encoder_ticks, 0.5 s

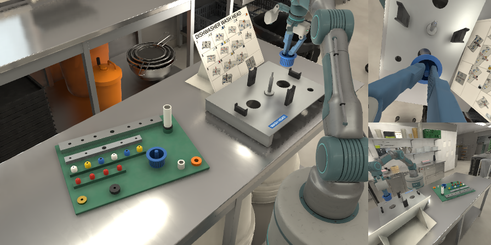R joints 26 51 52 3 74 43, 690 -313 228, 6 3 -100, 94 33 6, 12. Torso joints 278. Base. Camera -444 703 1041, 70 -32 -64, -42 -91 1
2348,2632,2638,2083,2894,2541,12,278,0,0,2048

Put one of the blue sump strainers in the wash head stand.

2372,2711,2588,2082,2862,2516,0,278,0,0,2048
